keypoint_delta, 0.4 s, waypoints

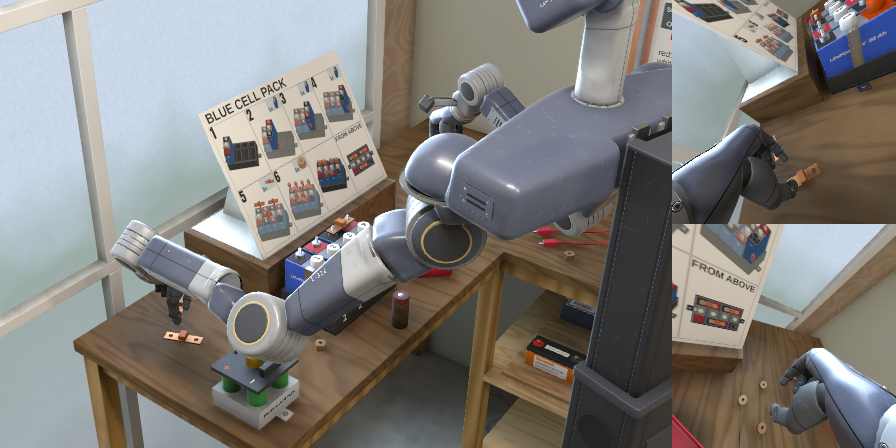R 236 913 1780, 0 100 1, -34 -1 94, 16, tips 15 25 124, 16 69 125, 7 43 74, -10 40 66, -21 39 60. L -270 1020 1359, 0 100 0, -21 0 -98, 16, tips 15 -25 124, 15 -68 125, 6 -44 75, -10 -40 66, -21 -39 60. Base. Camera 1085, 1 52 85, 100 -1 0

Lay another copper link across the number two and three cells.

R500500500t500500500i500500500m500500500r500500500l500500500 L499506500499500495502500504t500501500i500500500m499500500r499500500l500500500 B500500500
